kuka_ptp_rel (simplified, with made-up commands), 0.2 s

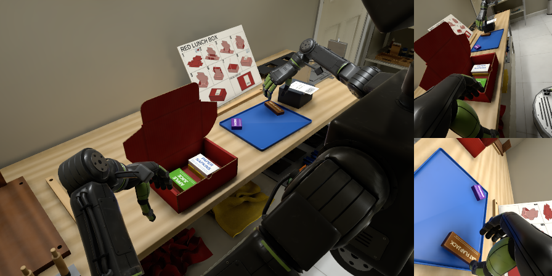R joints 58 43 -24 41 81 -82 -94, 596 -450 877, 25 -8 -97, 34 94 1, 52, tips 15 14 125, 21 80 126, 4 80 125, -12 80 122, -27 83 110. L joints 20 53 4 108 98 -96 -26, 379 290 961, -18 -20 -96, -51 85 -8, 75, tips 15 -1 124, 21 -92 125, 4 -91 125, -12 -92 122, -27 -93 108. Torso joints 402. Base. Camera -67 532 1482, 61 -54 -58, -68 -74 -3

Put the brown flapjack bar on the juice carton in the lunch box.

R: PTP_REL {A1 -2.66, A2 0.05, A3 0.72, A4 0.71, A5 0.51, A6 1.26, A7 -1.06}
R: GRIP(46.0)
R: SET_thumb({thumb_x -0.1, thumb_y 6.5, thumb_z -0.5})
R: SET_index({index_x 0.0, index_y -3.7, index_z -0.5})
R: SET_middle({middle_x 0.0, middle_y -1.8, middle_z 0.0})
R: SET_ring({ring_x 0.0, ring_y -2.8, ring_z 0.0})
R: SET_little({little_x 0.1, little_y -3.0, little_z 0.0})
L: GRIP(74.6)
